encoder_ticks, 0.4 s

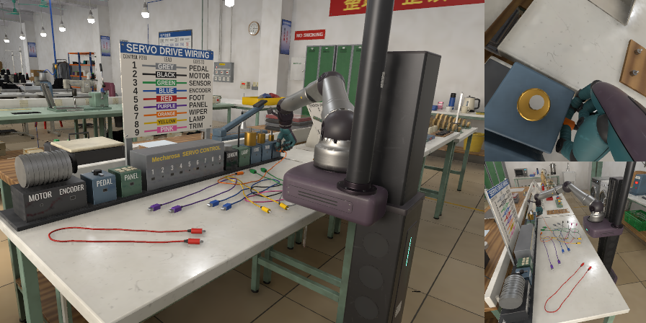R joints 56 70 38 47 128 -62 -104, 578 -458 42, 15 36 -92, -8 -92 -37, 0, tips 16 35 106, 18 57 108, 6 45 63, -10 43 56, -22 42 51. Torso joints 648. Base. Camera -345 893 403, 63 -73 -25, -75 -66 4
2683,2847,2486,2584,3509,1347,868,0,16,35,106,18,57,108,6,45,63,-10,43,56,-22,42,51,648,0,0,2048

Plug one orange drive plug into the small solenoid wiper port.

2705,2838,2498,2613,3508,1376,841,0,21,56,93,23,35,92,6,45,63,-11,43,56,-22,42,51,648,0,0,2049
